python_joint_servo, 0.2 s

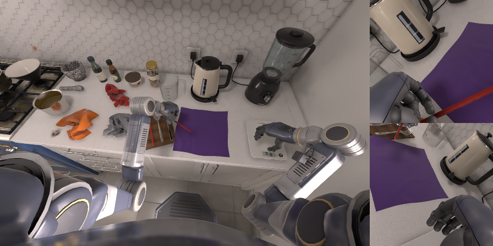R joints 31 13 7 115 38 -115 -58, 374 -294 566, 0 0 -100, 76 64 0, 45, tips 15 17 124, 21 77 125, 4 77 125, -12 78 122, -28 80 109. L joints -11 14 7 100 16 -81 -19, 489 103 511, -3 -8 -100, -90 45 -1, 0, tips 17 -35 107, 19 -53 108, 6 -44 64, -10 -42 57, -21 -41 52. Torso joints 725. Base. Head 6 57. Camera 102 6 1095, 54 5 -84, 10 -100 0
right.servo_j([0.548, 0.236, 0.130, 2.008, 0.671, -1.999, -1.014])
right.gripper.move(0.045)
right.move_thumb(0.015, 0.017, 0.124)
right.move_index(0.021, 0.077, 0.125)
right.move_middle(0.004, 0.077, 0.125)
right.move_ring(-0.012, 0.078, 0.122)
right.move_little(-0.028, 0.080, 0.109)
left.servo_j([-0.185, 0.252, 0.121, 1.749, 0.280, -1.416, -0.336])
left.gripper.move(0.000)
left.move_thumb(0.017, -0.035, 0.107)
left.move_index(0.019, -0.053, 0.108)
left.move_middle(0.006, -0.044, 0.064)
left.move_ring(-0.010, -0.042, 0.057)
left.move_little(-0.021, -0.041, 0.052)
torso.move(0.725)
base.move(0.000, 0.000, 0.000)
head.move(0.098, 0.999)

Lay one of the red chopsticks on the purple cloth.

right.gripper.move(0.044)
right.move_little(-0.028, 0.081, 0.110)
left.servo_j([-0.280, 0.221, 0.075, 1.786, 0.150, -1.372, -0.093])
left.move_thumb(0.018, -0.040, 0.105)
left.move_index(0.019, -0.050, 0.106)
left.move_middle(0.006, -0.045, 0.064)
left.move_ring(-0.010, -0.043, 0.057)
